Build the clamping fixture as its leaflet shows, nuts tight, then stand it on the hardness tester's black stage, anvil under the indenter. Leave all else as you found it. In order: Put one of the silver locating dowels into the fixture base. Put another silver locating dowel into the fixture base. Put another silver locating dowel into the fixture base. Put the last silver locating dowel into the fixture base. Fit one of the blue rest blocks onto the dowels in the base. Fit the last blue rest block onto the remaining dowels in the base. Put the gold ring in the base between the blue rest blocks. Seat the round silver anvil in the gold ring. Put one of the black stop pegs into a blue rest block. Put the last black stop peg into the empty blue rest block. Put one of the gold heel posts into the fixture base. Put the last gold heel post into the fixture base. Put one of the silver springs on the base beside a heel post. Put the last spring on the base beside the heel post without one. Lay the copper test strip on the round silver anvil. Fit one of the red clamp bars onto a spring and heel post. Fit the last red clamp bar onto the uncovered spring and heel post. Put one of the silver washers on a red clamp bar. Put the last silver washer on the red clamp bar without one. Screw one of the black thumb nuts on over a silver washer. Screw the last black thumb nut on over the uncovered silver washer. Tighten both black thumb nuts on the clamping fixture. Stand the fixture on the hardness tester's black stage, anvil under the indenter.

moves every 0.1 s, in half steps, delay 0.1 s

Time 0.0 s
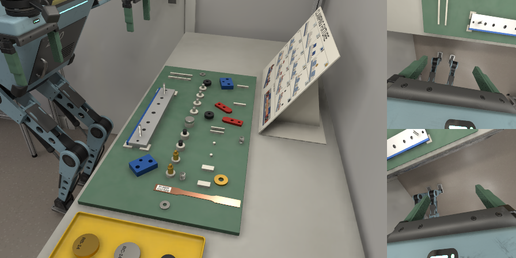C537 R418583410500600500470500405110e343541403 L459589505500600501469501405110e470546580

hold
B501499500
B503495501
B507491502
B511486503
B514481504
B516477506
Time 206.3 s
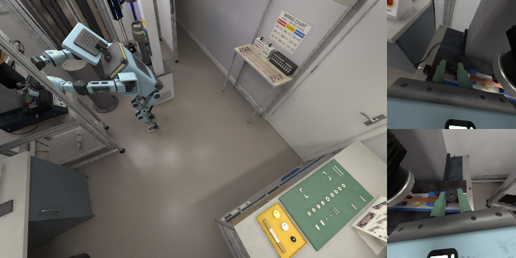C560 R147734492437556446435499576028e233716578 L174736442431556454445501584027e289714462

R496504501 L499504498
R497502502 L500502500
R500498503 L503498500
hold
hold
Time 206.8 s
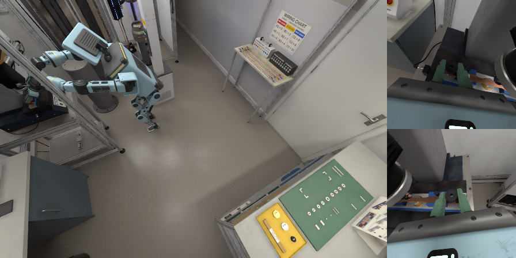C560 R146735492437556446435500576028e233717577 L173737442431556454445501583027e288715464

R498500501502500499516 L502502499500498500517
hold
hold
hold
R504502499 L504500502
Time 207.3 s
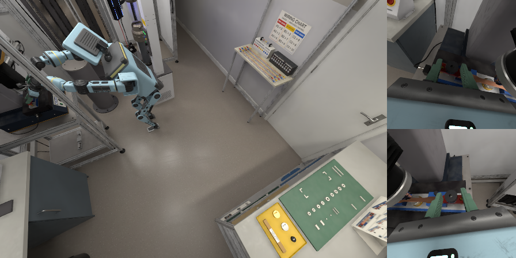C560 R146735492437556446435499576044e234717576 L174737441432556453444501583044e288715465

R511498505 L510496507
R521490512 L521490512
R530484518 L530486518
R540484521e490476561 L540482521
R547486525 L546482526
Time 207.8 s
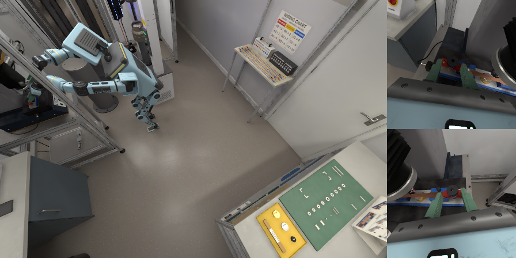C560 R153732496437556447435499576044e231714587 L180734445432556453444501583044e293710455

R554484530 L554484530
R562486535 L562486535
R562482535 L562484535
R558484530 L555486532
R544488523 L542488524
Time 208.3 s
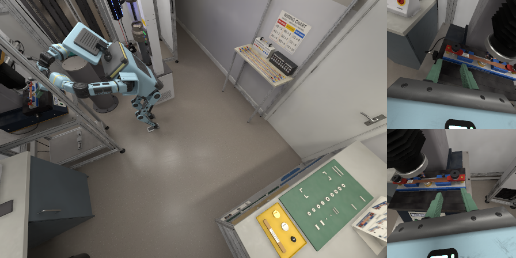C560 R169728504436556447435499576044e230710605 L196730454431556453444501583044e302703444

R527494513e504490526 L526494516
R512498506 L513498508
R504498502 L505500504
R503500500
hold
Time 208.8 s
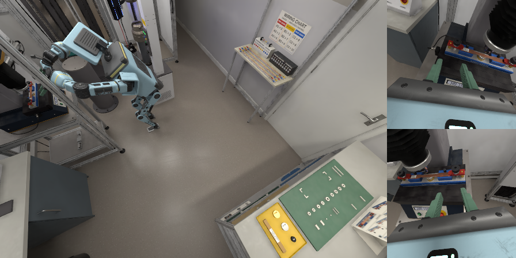C560 R173727507437556447435499576044e231708608 L200729456432556453444501583044e304702442

hold
hold
hold
hold
hold
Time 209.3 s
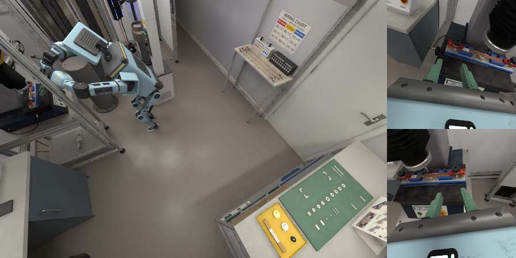C560 R173727507437556447435499576044e231708608 L200729456432556453444501583044e304702442

hold
hold
hold
hold
hold
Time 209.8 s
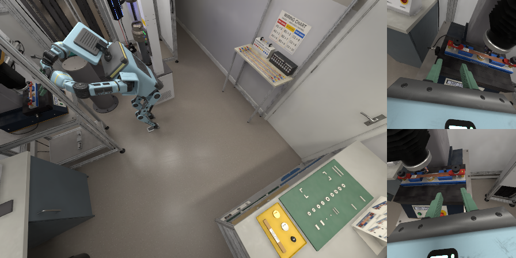C560 R173727507437556447435499576044e231708608 L200729456432556453444501583044e304702442

done
